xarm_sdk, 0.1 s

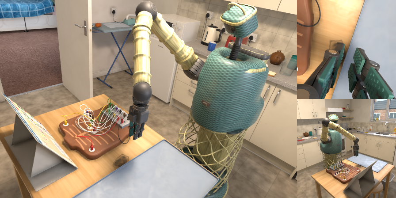R 705 -48 168, 4 0 -100, -8 100 0, 19. Base. Camera 1241 535 846, -61 -60 -51, -75 65 12
arm.set_servo_cartesian([704.8, -47.9, 167.7, -179.7, 2.2, -175.4])
arm.set_gripper_position(147)
base.move(0.0, 0.0, 0.0)

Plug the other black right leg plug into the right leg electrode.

arm.set_servo_cartesian([734.4, -20.1, 152.4, -179.9, 0.4, -175.4])
base.move(0.0, 0.1, 0.0)
